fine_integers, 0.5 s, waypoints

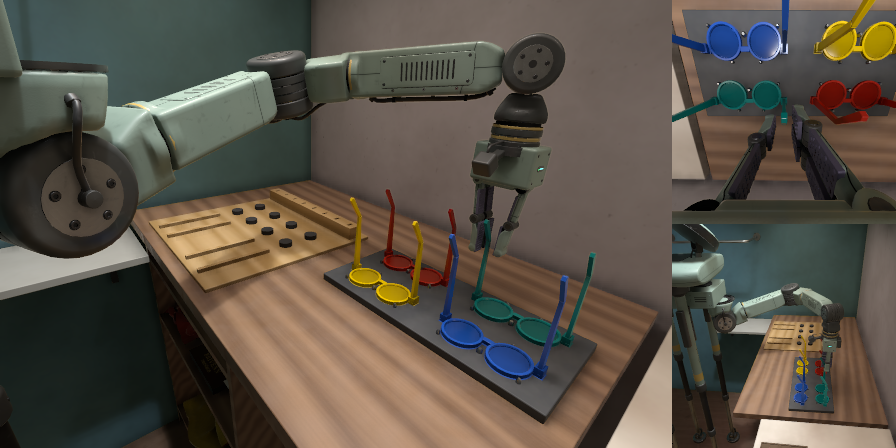R 719 -212 917, -3 0 -100, 5 100 0, 20. Base. Camera 207 -403 1135, 64 67 -37, 73 -68 3
71885,-21220,91652,-737,-31147,-66,1997,0,0,0

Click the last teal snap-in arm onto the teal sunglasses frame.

71885,-21220,98652,-889,-31144,-53,2000,-18,-31,-3
